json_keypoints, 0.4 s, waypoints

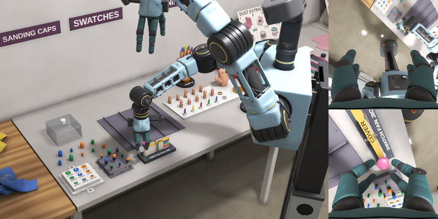R 541 -42 77, -1 0 -100, -41 91 0, 34, tips 19 -25 131, 19 25 131, -19 25 131, -19 -25 131. L 454 142 624, 0 0 -100, 0 -100 0, 112, tips 19 66 131, 19 -66 131, -19 -66 131, -19 66 131. Base. Camera 130 1310 1168, 19 -81 -55, -97 -25 3
{"right": {"points": [542.2, -42.7, 197.3, 552.6, -67.1, 77.2, 530.4, -17.8, 77.4], "thumb": [18.8, -25.1, 130.9], "index": [18.6, 25.2, 131.1], "middle": [-18.6, 24.9, 131.2], "ring": [-18.6, -24.5, 130.8]}, "left": {"points": [453.9, 141.9, 744.0, 453.7, 76.1, 623.9, 453.7, 207.8, 624.0], "thumb": [18.6, 66.1, 131.1], "index": [18.6, -66.1, 131.0], "middle": [-18.6, -66.1, 131.0], "ring": [-18.6, 66.1, 131.0]}, "base": [0.0, 0.0, 0.000]}

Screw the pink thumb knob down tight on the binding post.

{"right": {"points": [526.0, -31.6, 197.4, 552.7, -33.4, 77.4, 498.9, -29.9, 77.5], "thumb": [18.8, -25.2, 130.9], "index": [18.6, 25.6, 131.0], "middle": [-18.6, 24.4, 130.8], "ring": [-18.6, -24.3, 131.0]}, "left": {"points": [453.8, 141.8, 744.0, 453.7, 76.0, 623.9, 453.6, 207.7, 624.0]}, "base": [-0.9, 0.0, 0.000]}
